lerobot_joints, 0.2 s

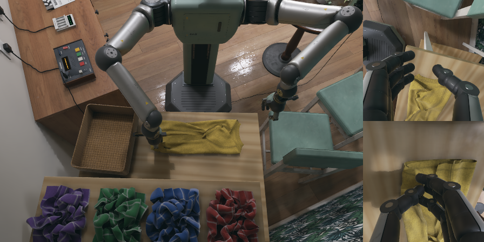R joints 106 29 -125 83 -70 21 -42, 575 -235 806, -11 -1 -99, -99 -8 11, 0, tips 0 -7 145, 23 -4 144, 0 7 149, -23 -5 144. L joints 131 55 -135 120 -71 15 -21, 451 319 881, -1 0 -100, 99 17 -1, 30, tips 0 25 145, 23 -23 147, 0 -23 146, -23 -23 146. Torso joints 632. Base. Camera 958 -72 2008, -38 -3 -93, -2 100 -3
{"right_j1.pos": 106.2, "right_j2.pos": 29.0, "right_j3.pos": -124.6, "right_j4.pos": 83.4, "right_j5.pos": -69.5, "right_j6.pos": 21.5, "right_j7.pos": -42.4, "right_grip.pos": 0, "right_thumb_x.pos": 0.0, "right_thumb_y.pos": -7.3, "right_thumb_z.pos": 144.6, "right_index_x.pos": 23.0, "right_index_y.pos": -3.6, "right_index_z.pos": 144.3, "right_middle_x.pos": 0.0, "right_middle_y.pos": 7.3, "right_middle_z.pos": 149.1, "right_ring_x.pos": -23.0, "right_ring_y.pos": -4.8, "right_ring_z.pos": 144.4, "left_j1.pos": 130.9, "left_j2.pos": 54.9, "left_j3.pos": -134.6, "left_j4.pos": 120.3, "left_j5.pos": -71.0, "left_j6.pos": 14.5, "left_j7.pos": -21.3, "left_grip.pos": 24, "left_thumb_x.pos": 0.0, "left_thumb_y.pos": 24.8, "left_thumb_z.pos": 144.7, "left_index_x.pos": 23.0, "left_index_y.pos": -23.1, "left_index_z.pos": 146.5, "left_middle_x.pos": 0.0, "left_middle_y.pos": -22.9, "left_middle_z.pos": 146.4, "left_ring_x.pos": -23.0, "left_ring_y.pos": -23.2, "left_ring_z.pos": 146.2, "t1.pos": 631.5, "forward.pos": 0.0, "left.pos": 0.0, "turn_left.pos": 0.0}

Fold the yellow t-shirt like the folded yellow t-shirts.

{"right_j1.pos": 107.5, "right_j2.pos": 32.3, "right_j3.pos": -123.6, "right_j4.pos": 88.5, "right_j5.pos": -68.3, "right_j6.pos": 17.3, "right_j7.pos": -39.7, "right_grip.pos": 0, "right_thumb_x.pos": 0.0, "right_thumb_y.pos": 2.2, "right_thumb_z.pos": 140.8, "right_index_x.pos": 23.0, "right_index_y.pos": -3.2, "right_index_z.pos": 144.1, "right_middle_x.pos": 0.0, "right_middle_y.pos": -5.2, "right_middle_z.pos": 143.9, "right_ring_x.pos": -23.0, "right_ring_y.pos": -4.3, "right_ring_z.pos": 143.8, "left_j1.pos": 130.9, "left_j2.pos": 54.9, "left_j3.pos": -134.6, "left_j4.pos": 120.4, "left_j5.pos": -71.0, "left_j6.pos": 14.5, "left_j7.pos": -21.3, "left_grip.pos": 24, "left_thumb_x.pos": 0.0, "left_thumb_y.pos": 25.7, "left_thumb_z.pos": 144.3, "left_index_x.pos": 23.0, "left_index_y.pos": -22.6, "left_index_z.pos": 146.3, "left_middle_x.pos": 0.0, "left_middle_y.pos": -22.6, "left_middle_z.pos": 146.3, "left_ring_x.pos": -23.0, "left_ring_y.pos": -23.3, "left_ring_z.pos": 146.1, "t1.pos": 631.5, "forward.pos": 0.0, "left.pos": 0.0, "turn_left.pos": 0.0}
